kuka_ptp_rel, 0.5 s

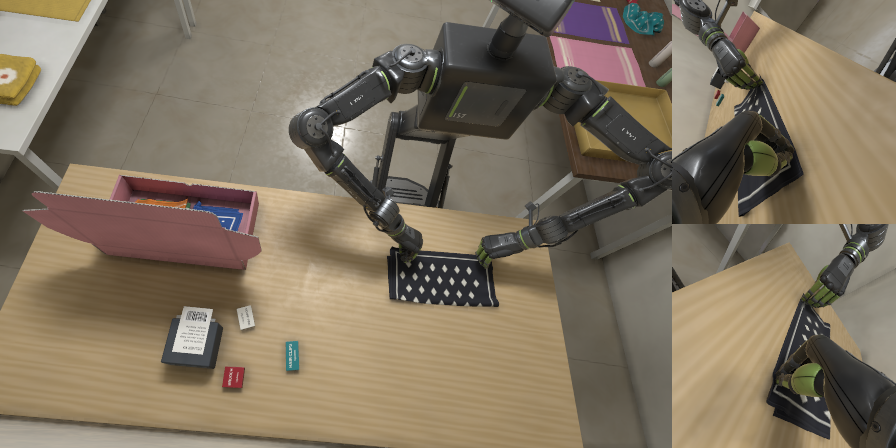R joints 87 49 -123 110 88 -21 -38, 401 -130 16, 20 -1 -98, 1 100 -1, 0, tips 14 46 125, 18 54 126, 4 47 126, -12 47 121, -28 49 109. L joints 88 50 -125 111 93 -20 -44, 392 133 17, 18 0 -98, 1 100 0, 0, tips 15 -46 123, 21 -53 126, 4 -47 125, -12 -47 122, -28 -49 109. Torso joints 436. Base. Camera 841 -415 1082, -43 6 -90, -7 99 10

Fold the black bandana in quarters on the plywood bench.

R: PTP_REL {A1 2.49, A2 1.25, A3 1.92, A4 1.00, A5 4.11, A6 -3.29, A7 -2.35}
L: PTP_REL {A1 2.49, A2 1.00, A3 2.17, A4 1.01, A5 3.10, A6 -3.55, A7 -1.04}
